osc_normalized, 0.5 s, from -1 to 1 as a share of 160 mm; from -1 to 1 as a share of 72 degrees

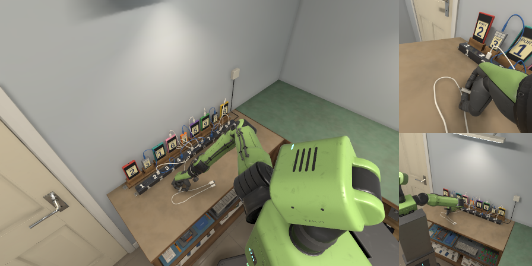R 286 -493 4, 15 30 -94, 86 -51 -3, 5, tips 18 32 106, 18 62 108, 6 43 74, -10 40 66. Base. Camera 276 95 1041, -12 -69 -72, -98 20 -3

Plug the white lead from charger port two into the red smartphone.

[-0.043, -0.014, 0.061, 0.047, 0.022, 0.036, 0.88, 0.000, 0.000, 0.000, 0.000, 0.000, 0.000, 0.000, 0.000, 0.000, 0.000, 0.000, 0.000, 0.000, 0.000, 0.000]
